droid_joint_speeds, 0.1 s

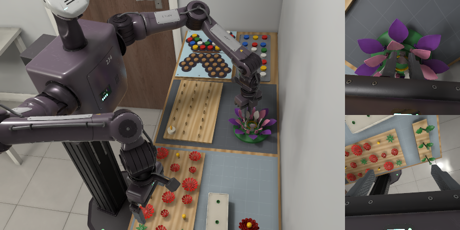R joints -22 135 28 112 -71 37 138, 441 -308 378, 0 0 -100, 0 -100 0, 110. L joints 85 46 -115 70 -63 7 -100, 540 356 77, 0 0 -100, 59 81 0, 21. Torso joints 796. Base. Camera 756 -654 1191, -35 59 -73, 91 40 -11

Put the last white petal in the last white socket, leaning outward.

[0.00, 0.00, 0.00, 0.00, 0.00, 0.00, 0.00, 0.00, -0.04, -0.02, -0.01, -0.04, 0.04, 0.00, -0.02, 0.83, 0.000, 0.000, 0.000, 0.00]
